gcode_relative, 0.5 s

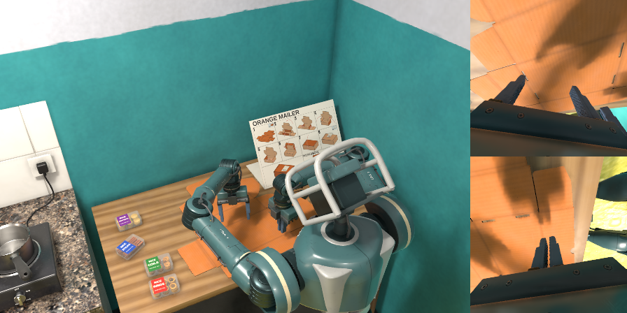R 364 -55 65, 0 0 -100, -100 -10 0, 6. L 504 63 70, -22 5 -97, -49 -87 7, 89. Base. Camera -595 666 1252, 71 -40 -58, -51 -86 -3

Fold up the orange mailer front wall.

T1 G91 G1 X-60.4 Y37.3 Z2.5 A-0.1 B-0.3 C1.9 S0.0
T2 G91 G1 X2.8 Y-44.9 Z4.4 A4.9 B3.1 C27.1 S95.8
